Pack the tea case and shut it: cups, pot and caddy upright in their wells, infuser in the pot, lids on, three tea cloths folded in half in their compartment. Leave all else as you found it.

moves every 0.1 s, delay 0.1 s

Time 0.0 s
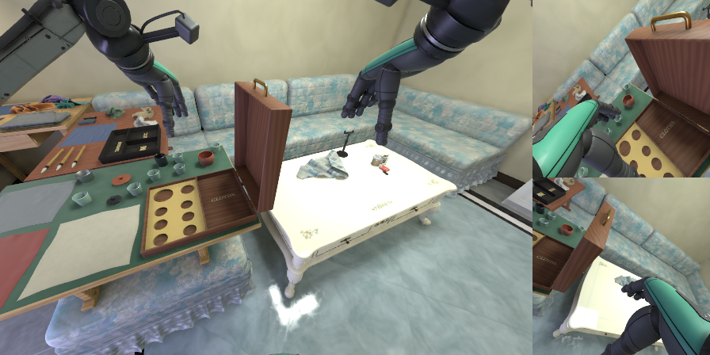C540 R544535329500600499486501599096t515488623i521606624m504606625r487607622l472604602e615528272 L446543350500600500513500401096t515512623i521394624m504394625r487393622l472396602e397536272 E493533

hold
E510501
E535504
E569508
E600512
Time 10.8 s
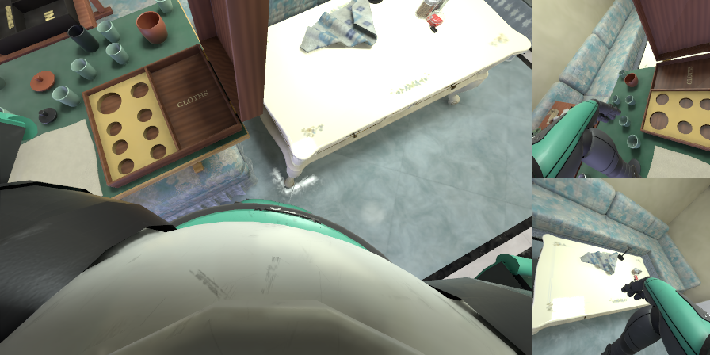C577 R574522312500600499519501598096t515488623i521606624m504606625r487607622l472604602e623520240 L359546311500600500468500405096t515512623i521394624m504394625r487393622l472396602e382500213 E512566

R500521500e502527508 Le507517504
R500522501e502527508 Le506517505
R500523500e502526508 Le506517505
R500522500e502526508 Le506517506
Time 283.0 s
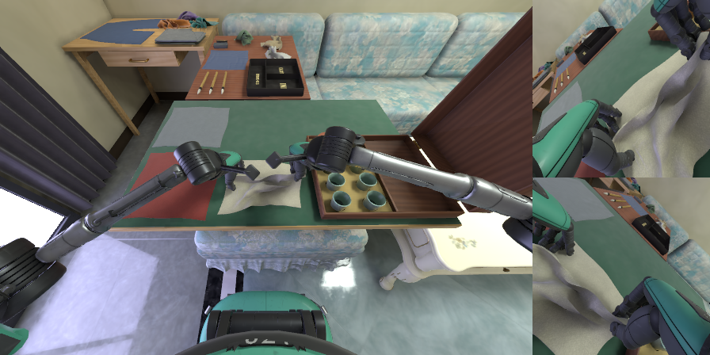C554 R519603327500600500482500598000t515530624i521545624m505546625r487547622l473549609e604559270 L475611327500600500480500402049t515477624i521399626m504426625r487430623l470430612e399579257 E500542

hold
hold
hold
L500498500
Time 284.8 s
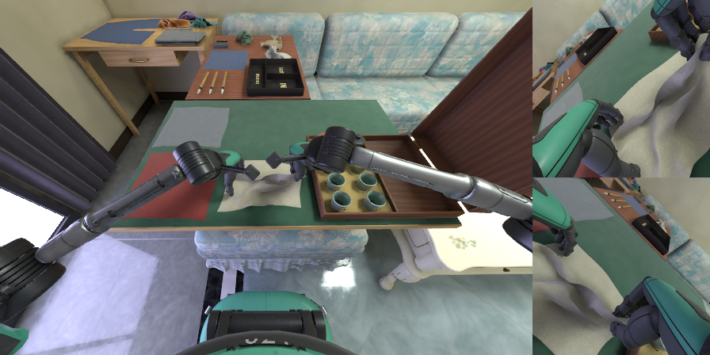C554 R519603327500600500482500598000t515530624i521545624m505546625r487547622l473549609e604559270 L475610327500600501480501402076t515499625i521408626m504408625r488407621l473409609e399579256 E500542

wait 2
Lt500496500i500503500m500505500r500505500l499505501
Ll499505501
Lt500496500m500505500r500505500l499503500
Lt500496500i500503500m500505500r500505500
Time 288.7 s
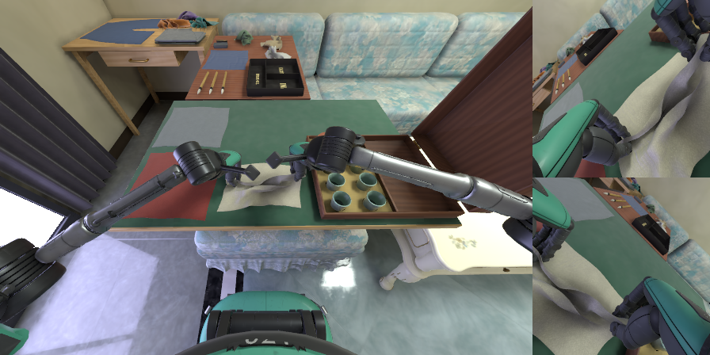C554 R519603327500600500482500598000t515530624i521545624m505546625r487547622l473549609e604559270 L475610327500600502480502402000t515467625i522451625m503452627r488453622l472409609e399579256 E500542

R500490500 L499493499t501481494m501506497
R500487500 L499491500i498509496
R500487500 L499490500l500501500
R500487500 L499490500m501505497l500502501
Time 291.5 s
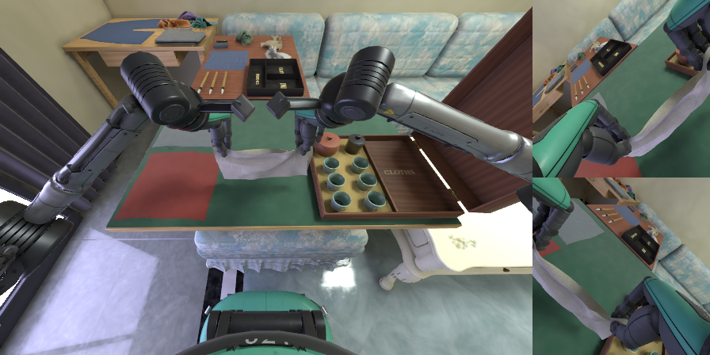C554 R519576328500600500482500598000t515530624i521545624m505546625r487547622l473549609e603549275 L473577327500600500484500401000t514466625i520452625m504452626r488454622l473413610e402570269 E500542

hold
hold
hold
hold
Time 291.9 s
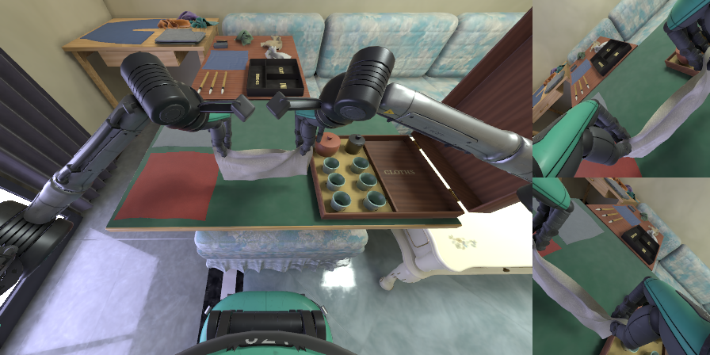C554 R519576328500600500482500598000t515530624i521545624m505546625r487547622l473549609e603549275 L473577327500600500484500401000t514466625i520452625m504452626r488454622l473413610e402570269 E500542

hold
hold
hold
hold
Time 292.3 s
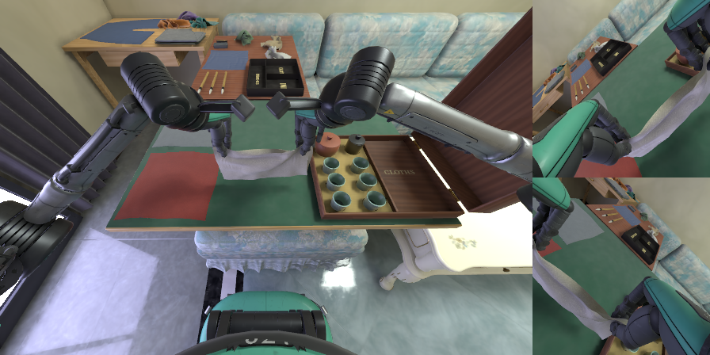C554 R519576328500600500482500598000t515530624i521545624m505546625r487547622l473549609e603549275 L473577327500600500484500401000t514466625i520452625m504452626r488454622l473413610e402570269 E500542

hold
hold
R494497497500504500500 L494497503500504500500
R488494494500508500500 L488494506500508500500
R483493492500510500500 L484493508500510500500
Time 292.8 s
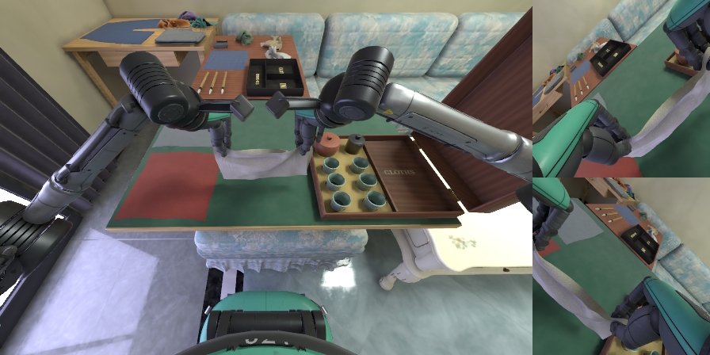C554 R519576328500600500482500598000t515530624i521545624m505546625r487547622l473549609e602549276 L473577327500600500483500401000t514466625i520452625m504452626r488454622l473413610e401569269 E500542

R481493491500511500500 L483493509500511500500
R481492491500512500500e476494519 L483492509500511500500
R481492491500512500500e476487519 L484492509500511500500
R480492491500511500500e476482518 L485492509500512500500
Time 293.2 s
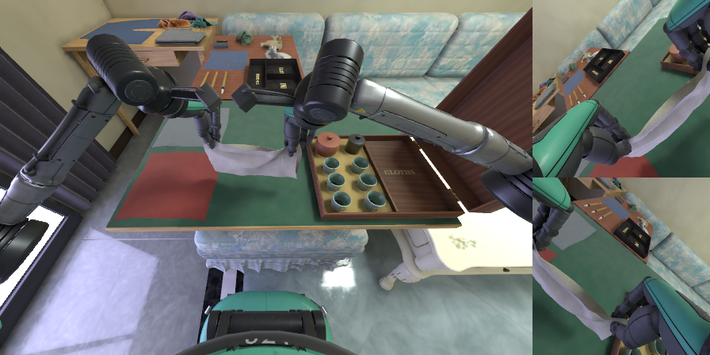C554 R511573324500600500500500600000t515530624i521545624m505546625r487547622l473549609e593548283 L466573331500600500466500406000t514466625i520452625m504452626r488453622l473413610e396567266 E500542

R479492491499511500500e475481517 L484492509500512500500
R479492492499511500500e473481515 L485492509500511500500
R479492492500512500500e472480514 L485493509500511500500
R478491492500512500500e471479512 L486493509500512500500
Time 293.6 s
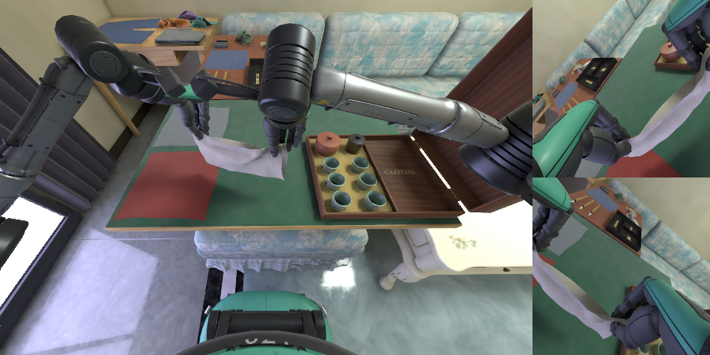C554 R502570320500600499517501599000t515530624i521545624m505546625r487547622l473549609e582541291 L459570335500600500451500413000t514466625i520452625m504452626r488453622l472412610e393564264 E500542

R478492492500511500500e470480510 L487492508501512500500
R478491492500511500500e470479508 L487491508501511500500
R478492492500511500500e470474506 L487493508500511500500
R477492493500511500500e470471504 L487492508500511500500
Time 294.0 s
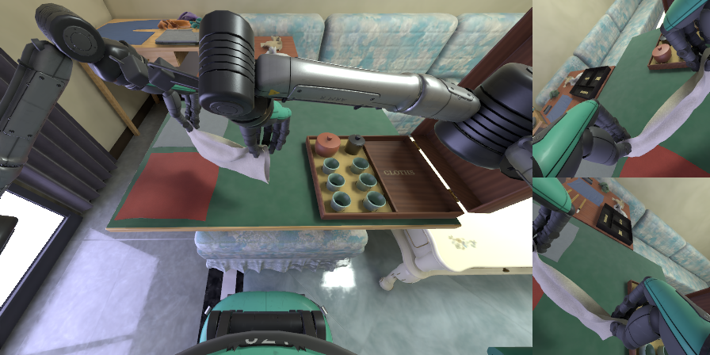C554 R493567316500600500534500594000t515530624i521545624m505546625r487547622l473549609e569532295 L453567339500600500436500423000t514466625i520452625m504452626r488453622l472412610e392562265 E500542

R477492493500512500500e469471501 L488492508500512500500
R477492493500512501500e469474499 L488493507500512500500
R476491493500511501500e469477497 L488492507500511500500
R476492493499511500500e466480495 L489493506500511500500
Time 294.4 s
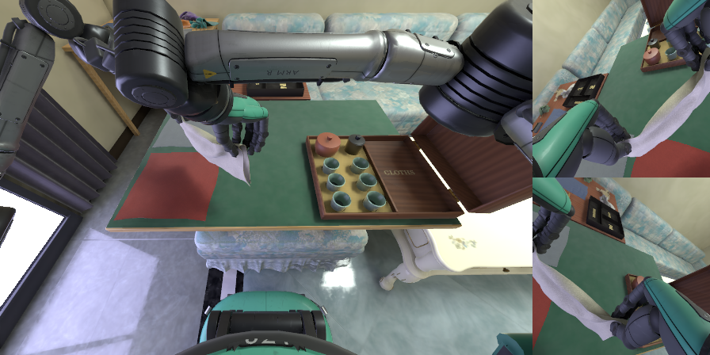C554 R484564314500600500548500588000t515530624i521545624m505546625r487547622l473549609e556520296 L448564342500600500425500434000t514466625i520452625m504452626r488453622l472412610e392559267 E500542

R475491494500511500500e466478492 L489491507500511500500
R475492494500511501500e466482491 L490493506500511500500
R476492495500511501500e468485490 L490493506500511501500
R479492496500510500500e471488490 L491493505500510501500
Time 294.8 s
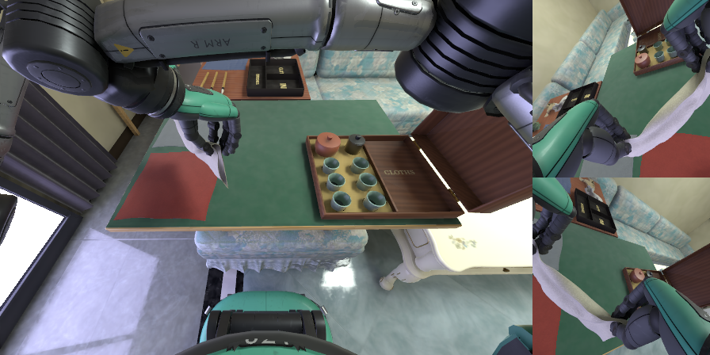C554 R472560310500600500564500577000t515530624i521545624m505546625r487547622l473549609e542511293 L443560345501600500414501449000t514466625i520452625m504452626r488453622l472412610e394557270 E500542

R483493496500508500500e477490490 L493494504500509500500
R490497497500505501500e486495494 L497497501
Re495498498 L499498500
hold
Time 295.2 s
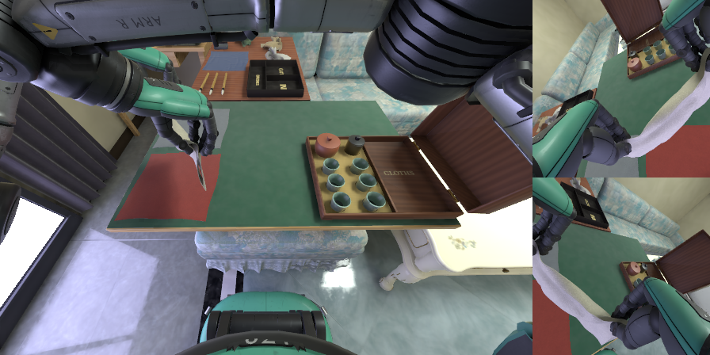C554 R465558309500600500573500569000t515530624i521545624m505546625r487547622l473549609e532507289 L440558347500600500408501460000t514466625i520452625m504452626r488453622l472412609e396555273 E500542

hold
hold
R500499499
hold
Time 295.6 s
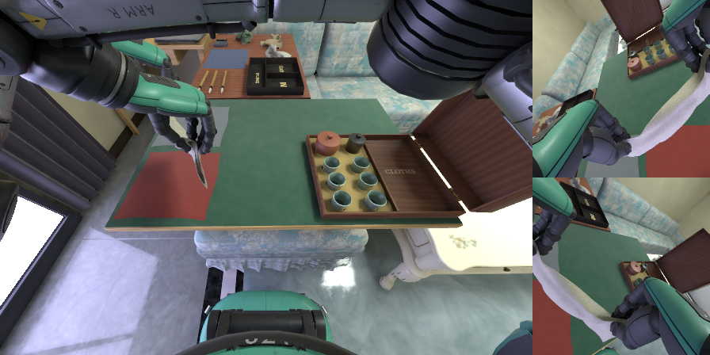C554 R465557309499600500573500569000t515530624i521545624m505546625r487547622l473549609e532506288 L440557346500600500408500460000t514466625i520452625m504452626r488453622l472412609e396554273 E500542

R500499500
hold
R500499499 L500500499
hold
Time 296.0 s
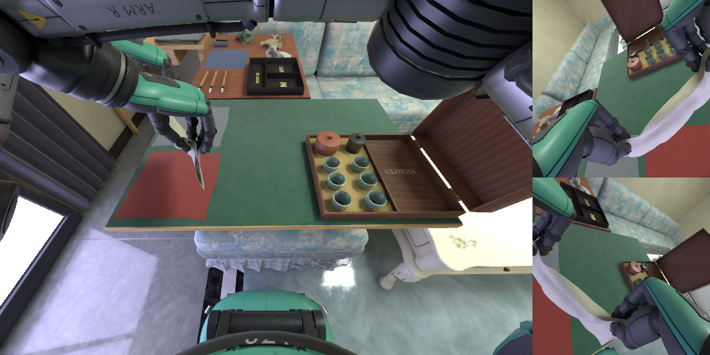C554 R465557309499600500573501569000t515530624i521545624m505546625r487547622l473549609e532506288 L440557346500600500409500460000t514466625i520452625m504452626r488453622l472412609e396554273 E500542

hold
hold
hold
hold
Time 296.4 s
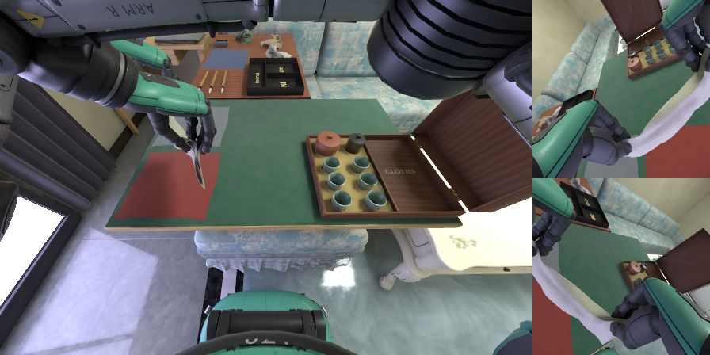C554 R465557308499600500573501569000t515530624i521545624m505546625r487547622l473549609e532506288 L440558346500600500409500460000t514466625i520452625m504452626r488453622l472412609e396554273 E500542

hold
hold
hold
hold
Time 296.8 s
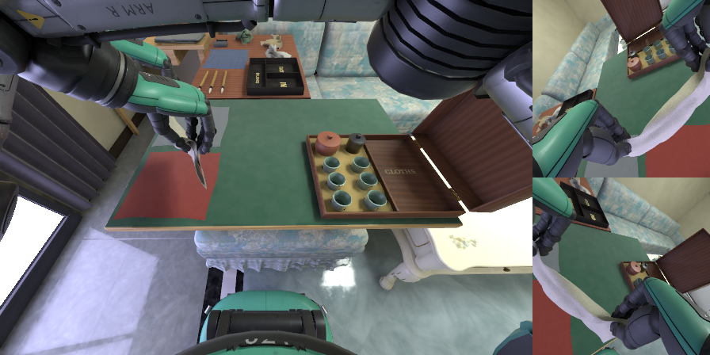C554 R465557308499600500573501569000t515530624i521545624m505546625r487547622l473549609e532506288 L440558346500600500409500460000t514466625i520452625m504452626r488453622l472412609e396554273 E500542

hold
hold
B501498496
B502493486
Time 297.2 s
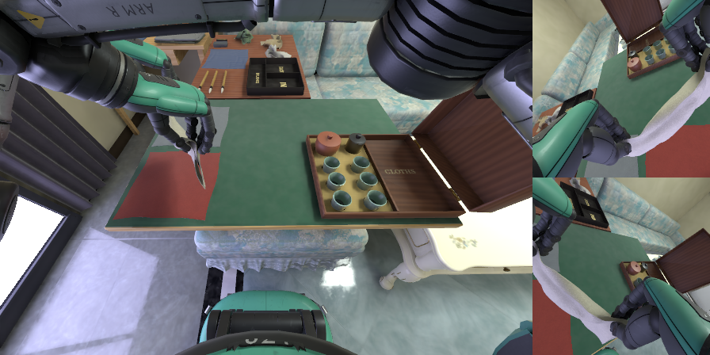C554 R465557308499600500573501569000t515530624i521545624m505546625r487547622l473549609e532506288 L440558346500600500409500460000t514466625i520452625m504452626r488453622l472412609e396554273 E500542

B505485472
R504499501500500500500 B507477458
B509471447
R504500501 B510467437
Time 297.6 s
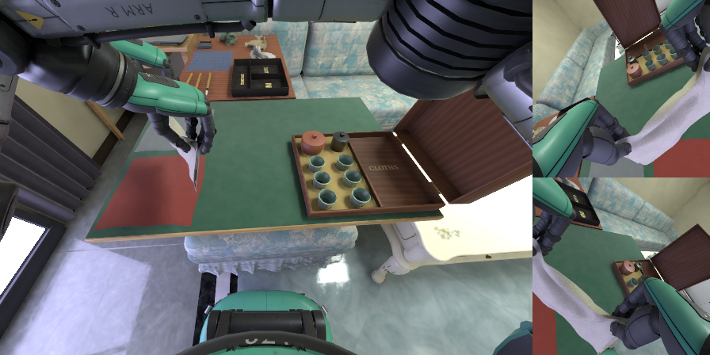C554 R465557309500600500573500569000t515530624i521545624m505546625r487547622l473549609e533506289 L440558346501600500409501460000t514466625i520452625m504452626r488453622l472412609e397554273 E500542

B510463430
B510460426
B511460425
B511461426
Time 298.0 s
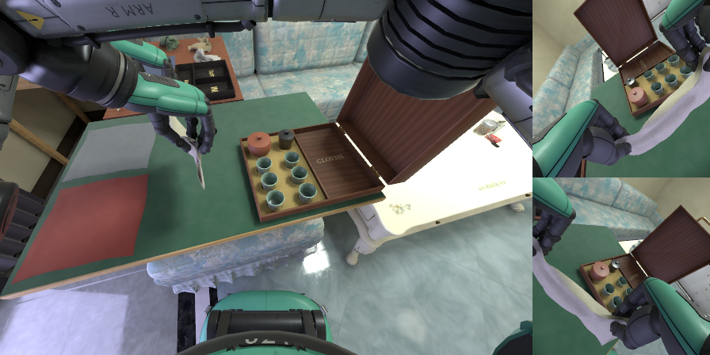C554 R465557308500600500573500569000t515530624i521545624m505546625r487547622l473549609e532506288 L440558346500600500409500460000t514466625i520452625m504452626r488453622l472412609e396554273 E500542

B510463431
B510467438
B509472447
B507478459
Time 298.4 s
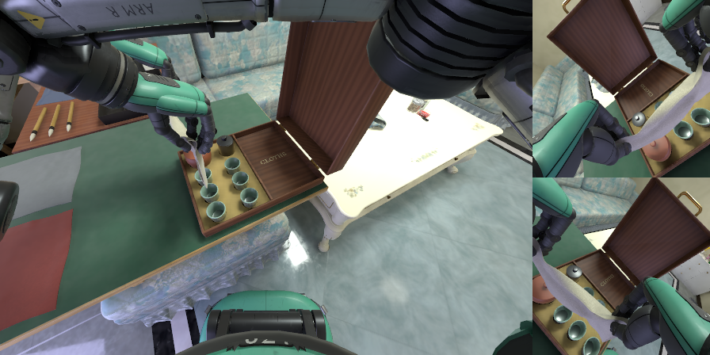C554 R465557308500600500573501569000t515530624i521545624m505546625r487547622l473549609e535506288 L440558346500600500408500460000t514466625i520452625m504452626r488453622l472412609e398554275 E500542

B504485472
B502493486
hold
hold
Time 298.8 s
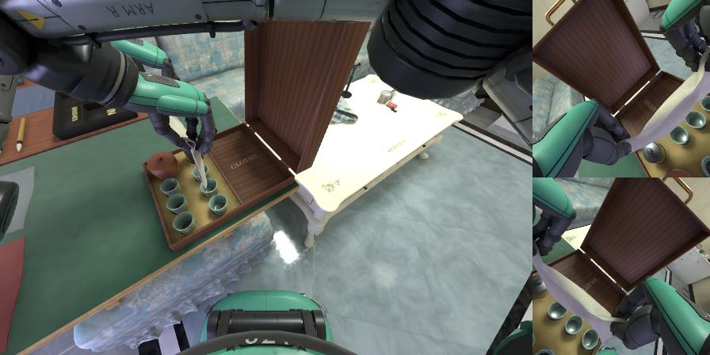C554 R465557308499600500573501569000t515530624i521545624m505546625r487547622l473549609e531506288 L440558346500600500408500460000t514466625i520452625m504452626r488453622l472412609e395554273 E500542

hold
hold
hold
hold
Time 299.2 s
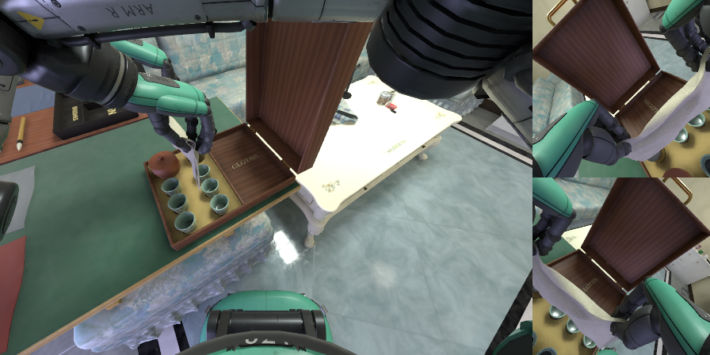C554 R465557308500600500573500569000t515530624i521545624m505546625r487547622l473549609e532506288 L440558346500600500409500460000t514466625i520452625m504452626r488453622l472412609e396554273 E500542

hold
hold
hold
hold
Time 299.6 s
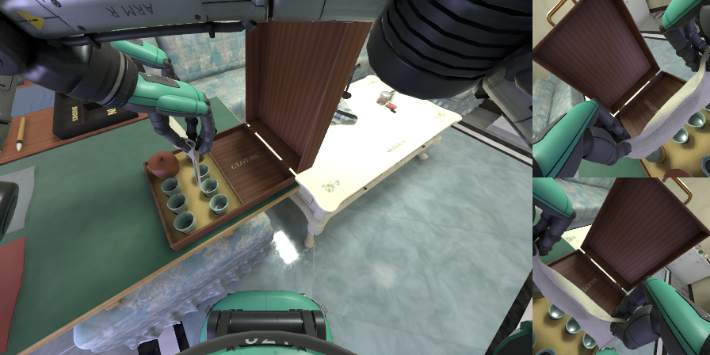C554 R465557308500600500573500569000t515530624i521545624m505546625r487547622l473549609e532506288 L440558346500600500409500460000t514466625i520452625m504452626r488453622l472412609e396554273 E500542

hold
hold
hold
hold
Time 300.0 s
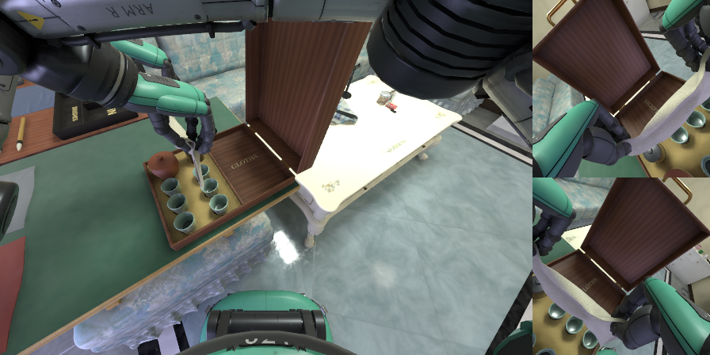C554 R465557308500600500573500569000t515530624i521545624m505546625r487547622l473549609e532506288 L440558346500600500409500460000t514466625i520452625m504452626r488453622l472412609e396554273 E500542

hold
hold
hold
hold
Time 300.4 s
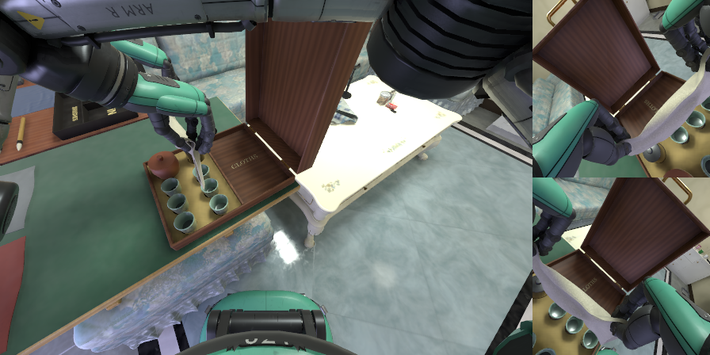C554 R465557308500600500573500569000t515530624i521545624m505546625r487547622l473549609e532506288 L440558346500600500409500460000t514466625i520452625m504452626r488453622l472412609e396554273 E500542

hold
hold
hold
hold
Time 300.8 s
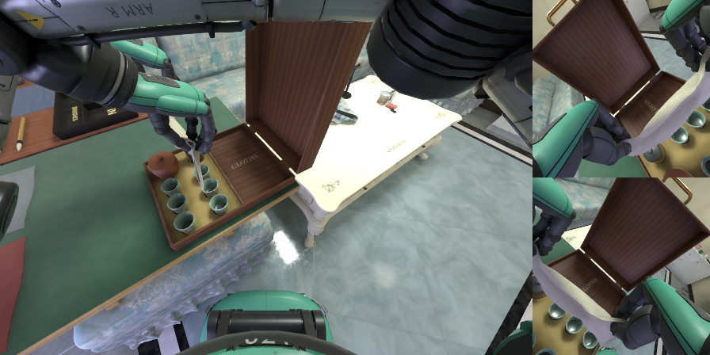C554 R465557308500600500573500569000t515530624i521545624m505546625r487547622l473549609e532506288 L440558346500600500409500460000t514466625i520452625m504452626r488453622l472412609e396554273 E500542

hold
hold
hold
hold
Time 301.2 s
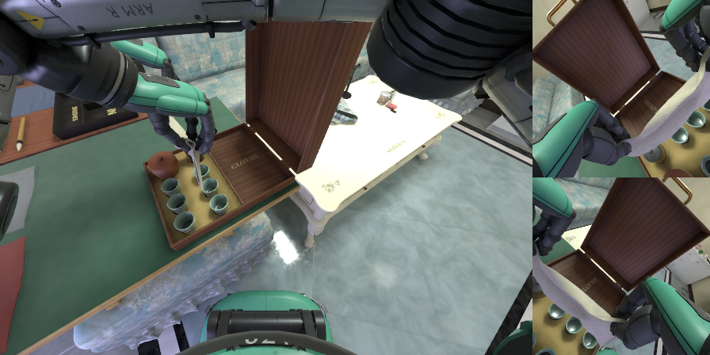C554 R465557308500600500573500569000t515530624i521545624m505546625r487547622l473549609e532506288 L440558346500600500409500460000t514466625i520452625m504452626r488453622l472412609e396554273 E500542

R501500500 L501500500
R504504502e502495499 L504503502
R508508504e507492499 L508507505
R510510506e508496501 L511510507
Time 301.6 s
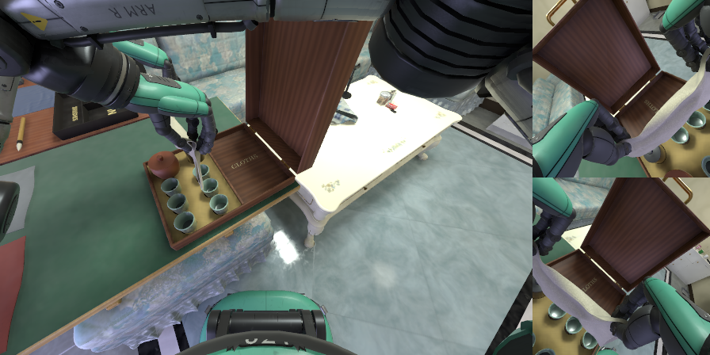C554 R466557309500600500573500569000t515530624i521545624m505546625r487547622l473549609e533505288 L440558347500600500409500460000t514466625i520452625m504452626r488453622l472412609e396554273 E500542

R511511507 L512511507
R512512507 L512512507
R512512507e512509507 L512511507
R512512507e512510507 L511511507
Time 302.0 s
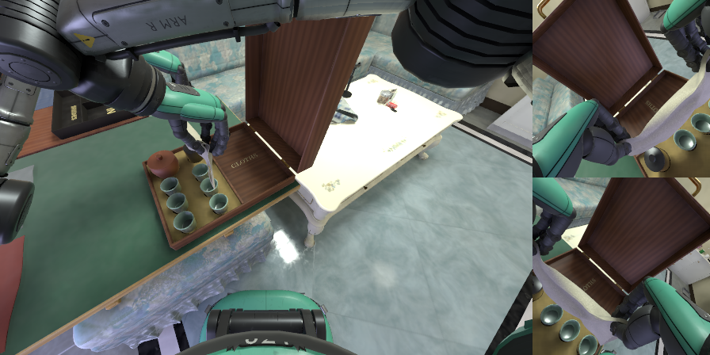C555 R470561311500600500573500569000t515530624i521545624m505546625r487547622l473549609e537504289 L444562349500600500409500460000t514466625i520452625m504452626r488453622l472412609e399556275 E500542

R512512506 L511511507
R511514506 L511514506
R510513506 L510513506
R508513505 L508513505
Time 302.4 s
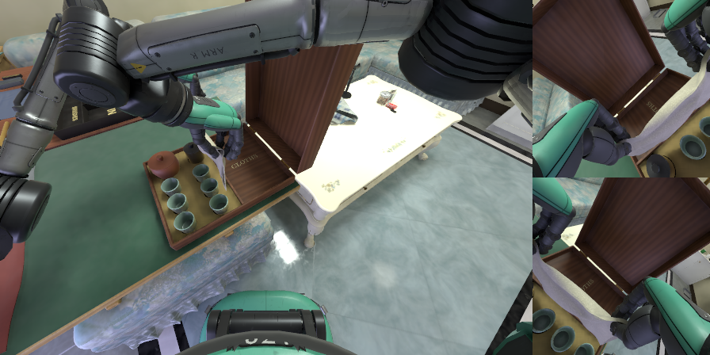C554 R475568315500600500573500569000t515530624i521545624m505546625r487547622l473549609e541508292 L450568353500600500409500460000t514466625i520452625m504452626r488453622l472412609e402558276 E500542

R506513503e505511504 L506512504
R505512502e504512504 L505512503
R505512502 L504512502
R504513502 L504513501
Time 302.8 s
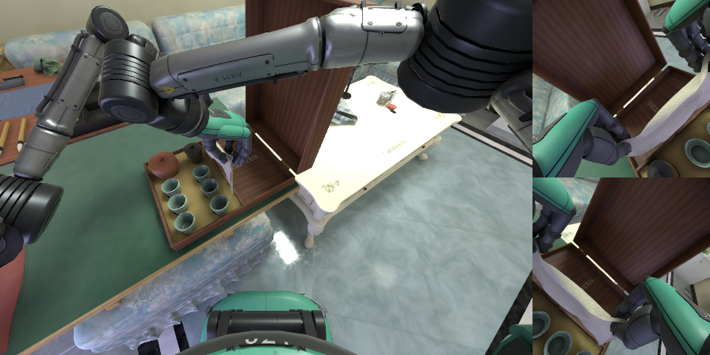C554 R478574317500600500573500569000t515530624i521545624m505546625r487547622l473549609e544513294 L453574355500600500409500460000t514466625i520452625m504452626r488453622l472412609e404560277 E500542

R503513502 L504512502
R503513502 L504513502
R504512503e501499500 L504512503
R506511503e502494499 L505511503501500499500
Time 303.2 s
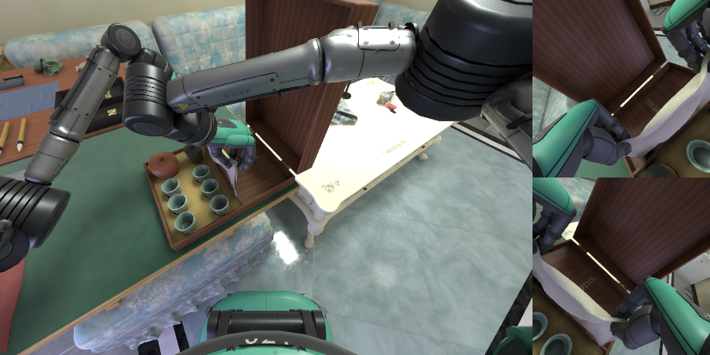C554 R480580318500600500573500569000t515530624i521545624m505546625r487547622l473549609e545515294 L454580356500600500409500460000t514466625i520452625m504452626r488453622l472412609e405562276 E500542

R506510503500499500500e503494499 L506510503502500498500
R507509504 L506509503502500497500
R508509505 L507508504502500497500
R508508505 L507508505502500497500
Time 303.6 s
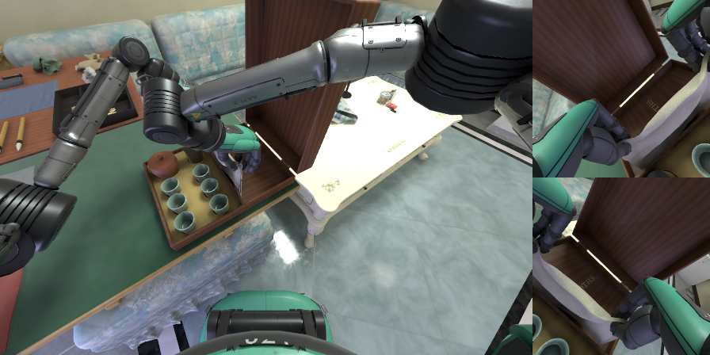C554 R482584319500600500572500569000t515530624i521545624m505546625r487547622l473549609e546513294 L457584357503600502409503460000t514466625i520452625m504452626r488453622l472412609e406564276 E500542

R508508505 L507508505502500497500
R508508505 L507508504502500497500
R508508505 L508508504502500497500
R508508505 L508508505502500497500
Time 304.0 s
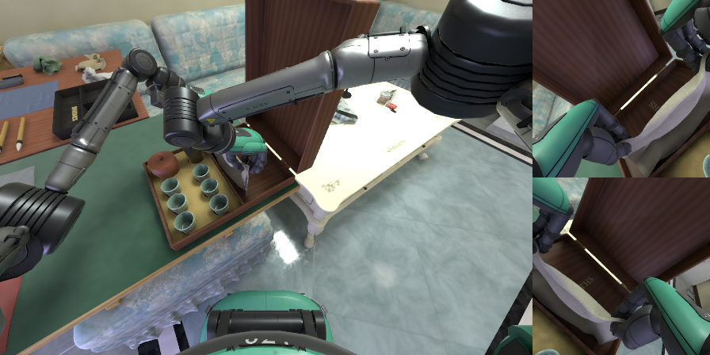C554 R486588321500600500572500569000t515530624i521545624m505546625r487547622l473549609e549515295 L460588360507600504409508460000t514466625i520452625m504452626r488453622l472412609e408567275 E500542

R508508505 L508508505502500497500
R508508505 L507508504503500497500
R508508504 L507508504503500497500
R508508504 L508508504502500497500
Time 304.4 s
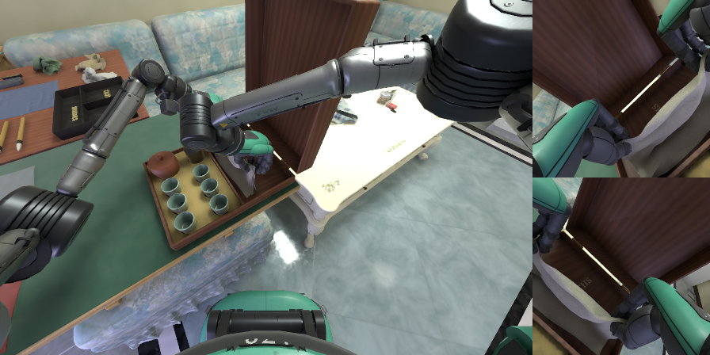C554 R489591324500600500572500569000t515530624i521545624m505546625r487547622l473549609e551516295 L463592362511599508409514460000t514466625i520451625m504452626r488453622l472412609e409569275 E500542

R508508505 L508508504502500497500
R508508506 L507508505502500497500
R508507505e506510502 L506508505502500497500
L505504503
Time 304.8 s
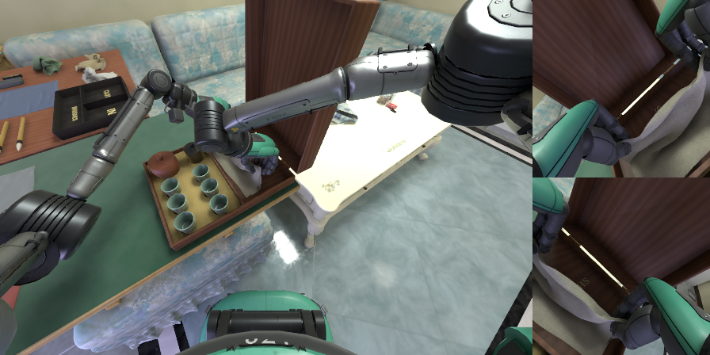C554 R492595326500600500572500569000t515530624i521545624m505546625r487547622l473549609e554518295 L467595364516598511410519461000t514466625i520452625m504452626r488453622l472412609e412571275 E500542

R502501500
R500499500
hold
hold
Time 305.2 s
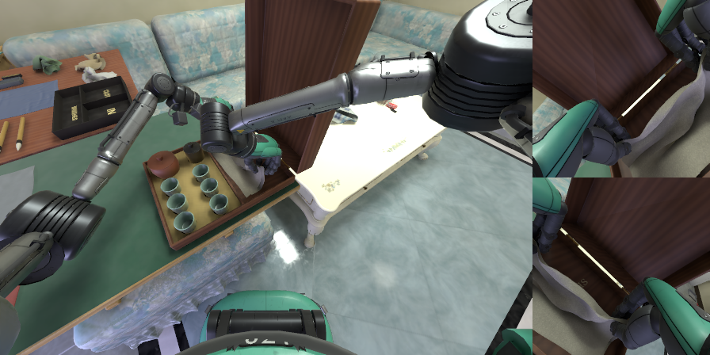C554 R494596327500600500572500569000t515530624i521545624m505546625r487547622l473549609e555520296 L468596365517598512410521461000t514466625i520452625m504452626r488453622l472412609e413572275 E500542

hold
R500500500
R500500501
L500499500
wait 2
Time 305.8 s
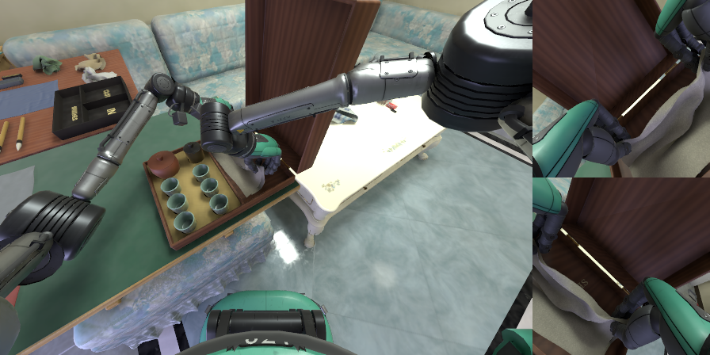C554 R494596327500600500572500569000t515530624i521545624m505546625r487547622l473549609e555520296 L468596365517598512410521461000t514466625i520452625m504452626r488453622l472412609e413572275 E500542

hold
R503503501 L503503502501500498500
R506506503 L506506503
R507507504 L507507504501500498500
R507507504 L508507504502500497500
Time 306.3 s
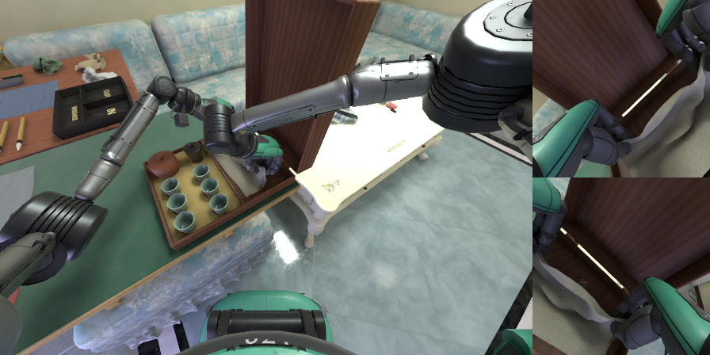C554 R495598328500600500572500569000t515530624i521545624m505546625r487547622l473549609e556520296 L469597366519597513411522461000t514466625i520452625m504452626r488453622l472412609e414572275 E500542

R507508504 L507507504502500497500
R507508504 L506507504502500498500
R507508504 L507507505502500498500
R507508504 L508507504502500497500
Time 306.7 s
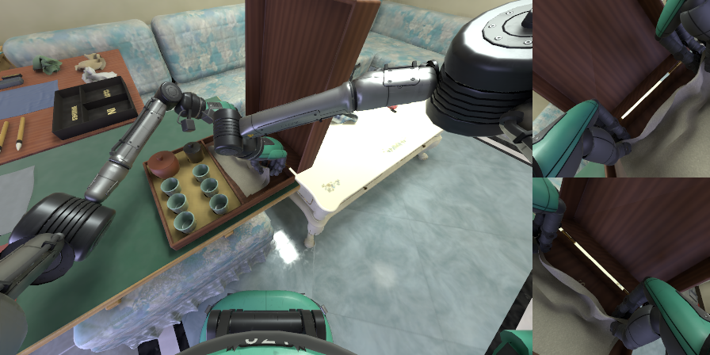C554 R498601330500600500572500569000t515530624i521545624m505546625r487547622l473549609e558522296 L472600368523596515411527462000t514466625i520452625m504452626r488453622l472412609e416574275 E500542

R507507504 L507507504502500497500
R506507504 L506507504502500497500
R506507504 L507506504502500498500
R506506504 L506506504501500498500
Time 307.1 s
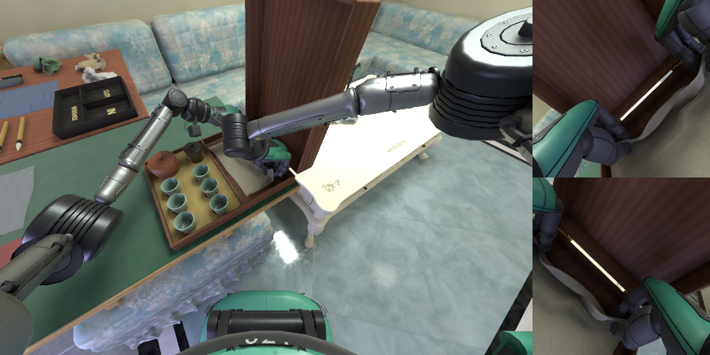C554 R500604331500600500572500569000t515530624i521545624m505546625r487547622l473549609e559523296 L476604370527595518413531463000t514466625i520452625m504452626r488453622l472412609e419575276 E500542

R504504502 L504504502
hold
hold
hold
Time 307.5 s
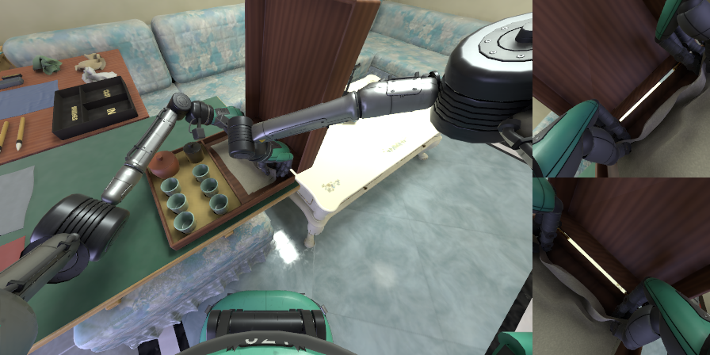C554 R502606333500600500572500569000t515530624i521545624m505546625r487547622l473549609e560524296 L477605371528594518413533463000t514466625i520452625m504452626r488453622l472412609e421576276 E500542

hold
R500500501t501511497i499497499m500499499r500502500l499502500 Lt502484495i500506498m500503498r499498500l500501500
R500500502t500504499i500508502m499508501r500508500l498508501 L501500500t501494497i501494501m500493499r499490501l499504501
R500499502t500497500i500519502m499518500r499518500l498516501 Lt501505499i500485501m500481502r498483501l502515500
Rt500494500i500522502m500516500r500520500l500517500 L500499500t500510499i500485500m500479501r500481500l502514499
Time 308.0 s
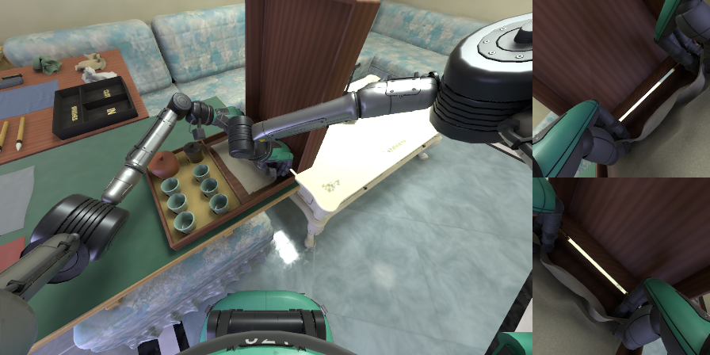C554 R502606333500600500572500569002t515532623i521547625m504550625r487551622l471554610e560524296 L477606371528594518413533463000t515464624i521450626m504449625r487449622l471416611e421576276 E500542

Rt500493501i500518501m500514500r500514500 Lt500512501i500483500m500486500r500490500l502513498
Ri500510499m500508500l501507499 L500499500t500507500i500490499m500495498r500495499l500502499
R501500500i500503499m500509501l501504499 Lr501496500l499500500
Rm500509501r500501500 Ll499499500
